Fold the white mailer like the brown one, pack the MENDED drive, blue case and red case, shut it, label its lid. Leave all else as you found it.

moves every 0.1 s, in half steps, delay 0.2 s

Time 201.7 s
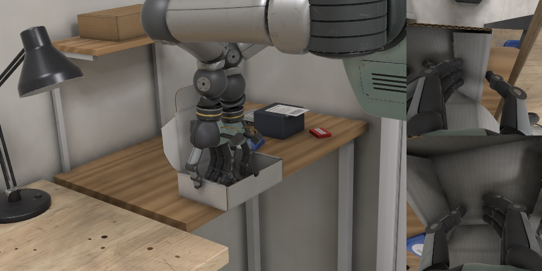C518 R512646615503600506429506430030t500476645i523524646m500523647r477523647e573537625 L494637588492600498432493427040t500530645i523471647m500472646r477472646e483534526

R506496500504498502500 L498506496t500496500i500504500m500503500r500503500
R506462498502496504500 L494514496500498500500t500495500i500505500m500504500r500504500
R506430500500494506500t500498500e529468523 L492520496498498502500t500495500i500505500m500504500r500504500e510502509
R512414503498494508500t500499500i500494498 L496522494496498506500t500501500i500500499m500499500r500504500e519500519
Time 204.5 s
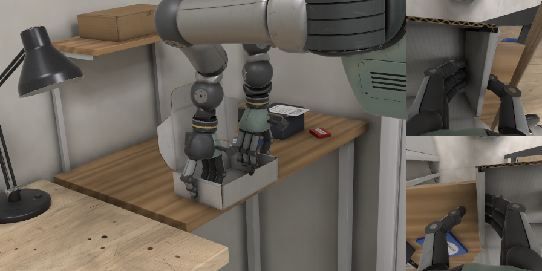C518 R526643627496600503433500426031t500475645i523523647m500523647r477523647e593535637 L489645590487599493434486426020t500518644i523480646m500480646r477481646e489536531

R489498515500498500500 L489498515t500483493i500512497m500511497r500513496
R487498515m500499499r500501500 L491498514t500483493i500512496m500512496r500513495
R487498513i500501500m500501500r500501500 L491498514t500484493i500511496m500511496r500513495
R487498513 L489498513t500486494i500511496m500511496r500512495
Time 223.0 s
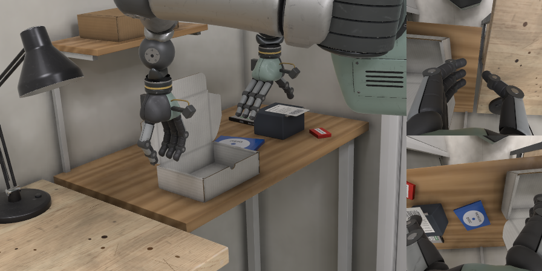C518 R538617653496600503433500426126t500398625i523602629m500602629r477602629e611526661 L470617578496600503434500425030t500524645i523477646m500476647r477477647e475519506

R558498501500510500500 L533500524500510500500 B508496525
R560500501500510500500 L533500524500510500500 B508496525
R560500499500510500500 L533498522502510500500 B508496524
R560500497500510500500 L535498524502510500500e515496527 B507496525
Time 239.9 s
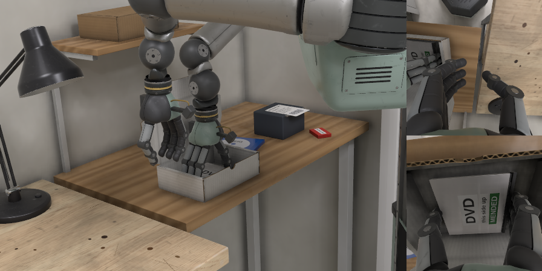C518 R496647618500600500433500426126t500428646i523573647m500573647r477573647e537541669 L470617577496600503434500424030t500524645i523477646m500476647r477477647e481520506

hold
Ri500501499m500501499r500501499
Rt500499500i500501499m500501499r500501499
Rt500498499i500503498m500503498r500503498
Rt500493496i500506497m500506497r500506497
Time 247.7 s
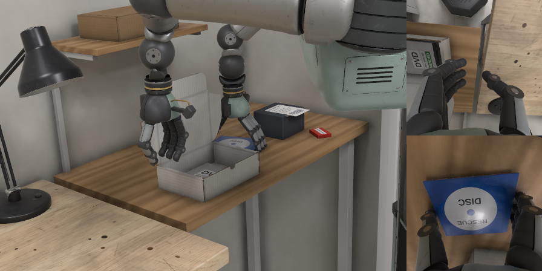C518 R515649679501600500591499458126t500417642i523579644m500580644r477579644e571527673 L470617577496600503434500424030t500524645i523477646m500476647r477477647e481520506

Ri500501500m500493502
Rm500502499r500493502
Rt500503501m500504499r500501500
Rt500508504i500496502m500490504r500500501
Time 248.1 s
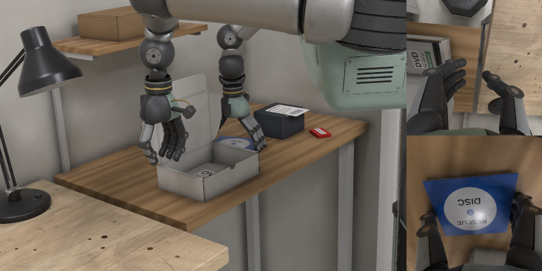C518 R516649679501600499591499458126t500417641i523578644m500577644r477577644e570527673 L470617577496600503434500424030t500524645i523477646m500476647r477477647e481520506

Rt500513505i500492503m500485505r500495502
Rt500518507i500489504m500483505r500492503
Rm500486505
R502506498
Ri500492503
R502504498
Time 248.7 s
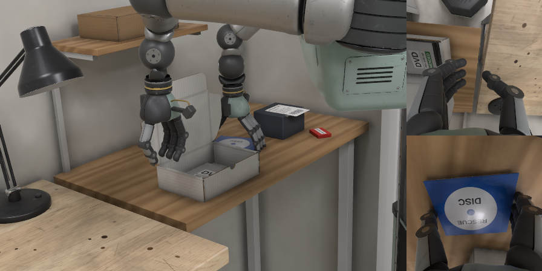C518 R515649679501600500591499458126t500420642i523577645m500576645r477577644e570527673 L470617577496600503434500424030t500524645i523477646m500476647r477477647e481520506

hold
R502504498
hold
R502502498
hold
R502500498
R502484498
R502466498
R502446498
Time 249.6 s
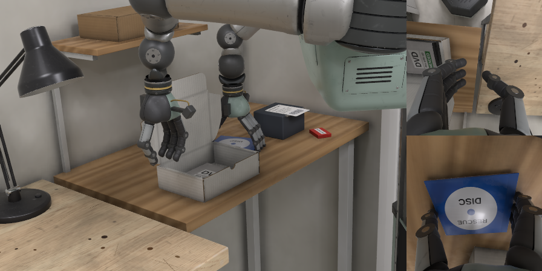C518 R515648679501600500591499459126t500420643i523577645m500576645r477577645e571526673 L470617577496600503434500424030t500524645i523477646m500476647r477477647e481520506

R504436496
R504452496
R502478498e508502500
Re498510500
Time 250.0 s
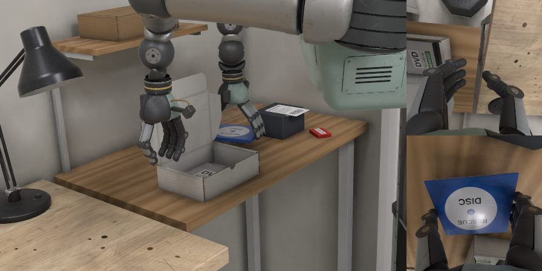C518 R515638679500600500591500458126t500420643i523577645m500576645r477577645e576523672 L470617577496600503434500424030t500524645i523477646m500476647r477477647e481520505

hold
hold
hold
R527460483
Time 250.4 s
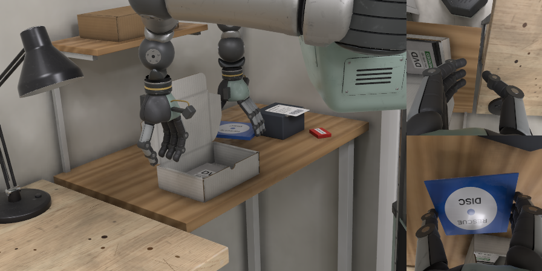C518 R515637679500600500591500458126t500420643i523577645m500576645r477577645e578524671 L470617577496600503434500424030t500524645i523477646m500476647r477477647e481520506

R551430469500504500500
R552438463502524500500
R540466462500544500500
R532482462500552500500m500487504r500493503e533500488
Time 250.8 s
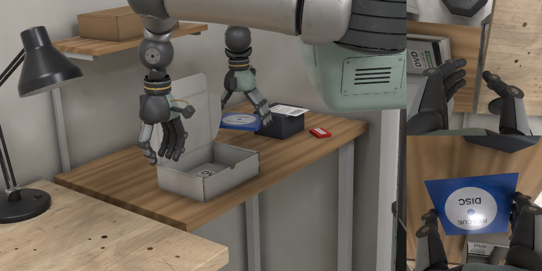C518 R522628676500600500590500455126t500420643i523577645m500576645r477577645e585520669 L470617577496600503434500424030t500524645i523477646m500476647r477477647e481520505

R530490460500554500500
R532492458500554500500
R534490456498554500500
R532490454498556500500
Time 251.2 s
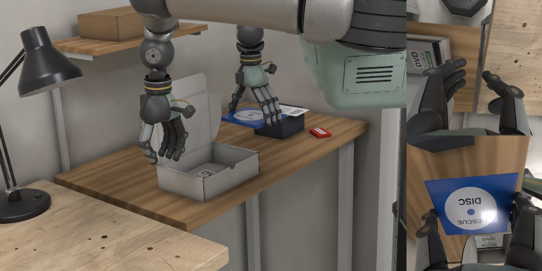C518 R529624668500600500566500425126t500420643i523577645m500576645r477577645e594519666 L470617577496600503434500424030t500524645i523477646m500476647r477477647e481520506

R528490455500556500500e521502489
R516492457500554500500e514508493
R504494458500554500500e500506502
R492494458500554500500e486508509
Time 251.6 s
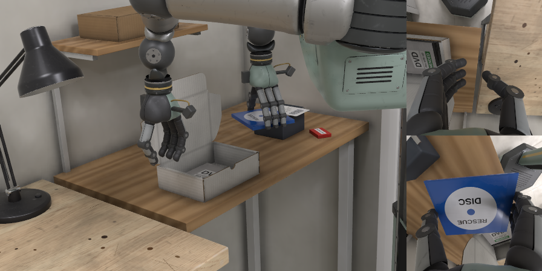C518 R535623658500600500530500405126t500420643i523576645m500576645r477577645e600518663 L470617577496600503434500424030t500524645i523477646m500476647r477477647e481520506

R482494459500554500500e473512513
R474496457500554500500
R468496460500554500500e449504523
R466496460500556500500e443496525
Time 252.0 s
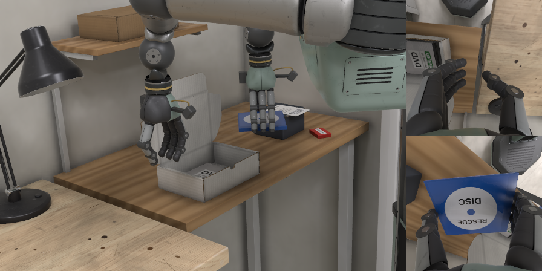C518 R532622650500600500490500400126t500420643i523576645m500576645r477577645e598519664 L470617577496600503434500424030t500524645i523477646m500476647r477477647e481520506

R466498458498556500500
R466498460500554500500
R464498458500550500500
R449498446500536502500
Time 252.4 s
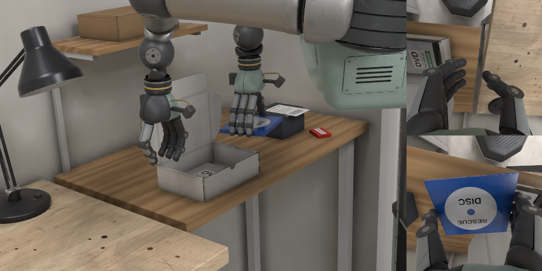C518 R525622641500600500451500413126t500420643i523576645m500576645r477577645e587520669 L470617577496600503434500424030t500524645i523477646m500476647r477477647e481520506

R435500435500518502500
R422502426
R420506426500502500500
R427520440
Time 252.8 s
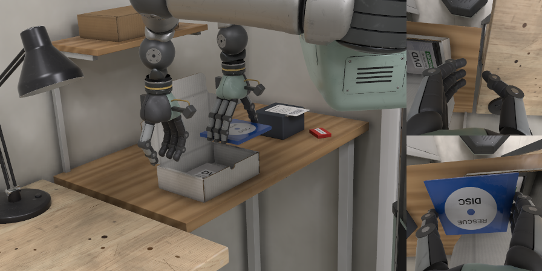C518 R512622629500600500433500426126t500420643i523576645m500576645r477577645e568526673 L470617577496600503434500424030t500524645i523477646m500476647r477477647e481520506

R440532457
R467526478
R490510491
hold
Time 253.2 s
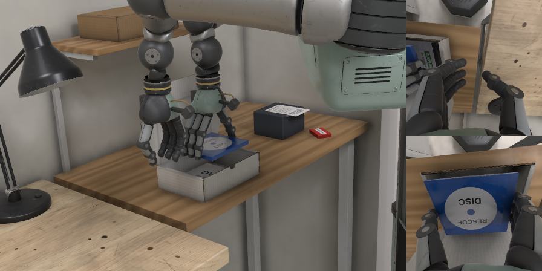C518 R497627618500600500433500426126t500420643i523576645m500576645r477577645e543535671 L469617577496600503435500424030t500524645i523477646m500476647r477477647e481520506

R502498498
hold
hold
R498526498e492502498
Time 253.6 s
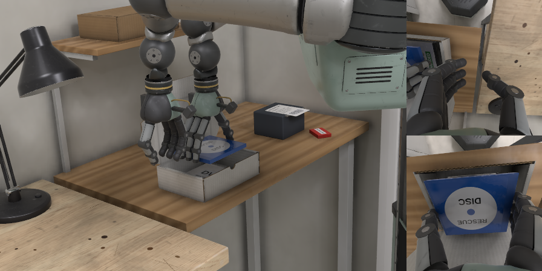C518 R497628617500600500433500426126t500420643i523576645m500576645r477577645e541536671 L470616577496600503434500425030t500524645i523477646m500476647r477477647e481520506

R496554500
R496560502
R500554502
R500538500
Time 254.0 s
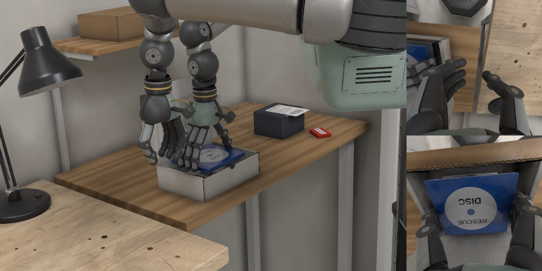C518 R496636618500600500433500426126t500420643i523576645m500576645r477577645e539537670 L470617577496600503434500424030t500524645i523477646m500476647r477477647e481520506

R502522498
R502510496
hold
hold
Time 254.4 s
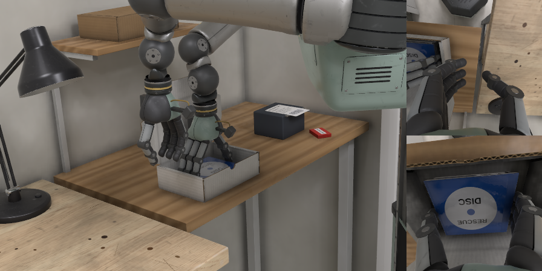C518 R496644618500600500433500426126t500420643i523576645m500576645r477577645e538540669 L470617577496600503434500424030t500524645i523477646m500476647r477477647e481520506

R502496498500502500500
hold
hold
R504498498t500513505i500495502m500491503r500495502
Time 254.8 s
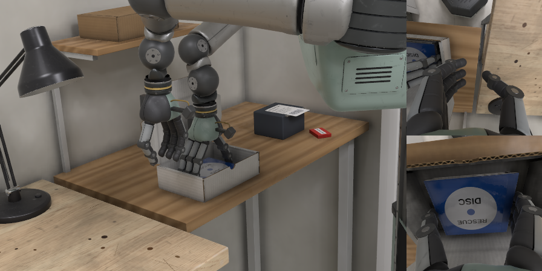C518 R495644618500600500432500427126t500420643i523576645m500576645r477577645e537541669 L470617577496600503434500424030t500524645i523477646m500476647r477477647e481520506

Rt500504502i500498501m500497501r500498501
Rt500499500i500501500m500501500r500501500
hold
Rt500500499i500501499m500501500r500501499
Rt500499499i500502499m500501500r500502499
Rt500496497i500504497m500504498r500504497
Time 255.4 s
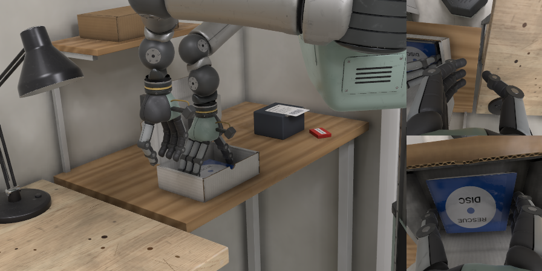C518 R496644618500600500432500427126t500419642i523578645m500577645r477578645e538540669 L470617577496600503434500424030t500524645i523477646m500476647r477477647e481520506

Rt500494496i500507495m500508495r500507495
Rt500496498i500505497m500506496r500505497
hold
R502494498r500501500
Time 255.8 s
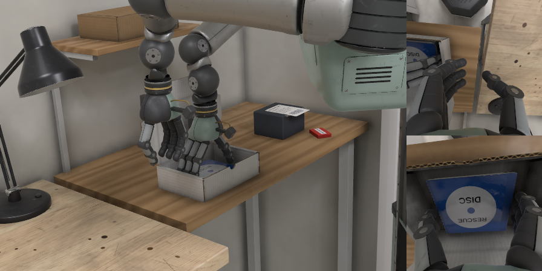C518 R496644618500600500432500427126t500416640i523582642m500582642r477582641e538540669 L470617577496600503434500424030t500524645i523477646m500476647r477477647e481520506

R502474498
R502448498
R504422494
R506414494
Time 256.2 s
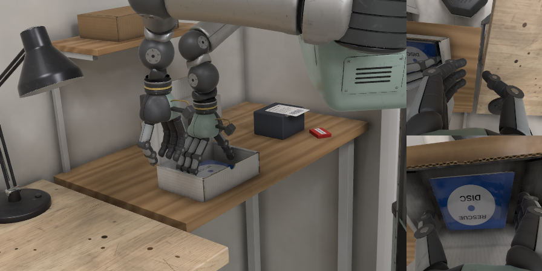C518 R496640618500600500432500426126t500414639i523584641m500584640r477584641e538540669 L470617577496600503434500424030t500524645i523477646m500476647r477477647e481520506

R506438496
R504474498
R502492498
hold
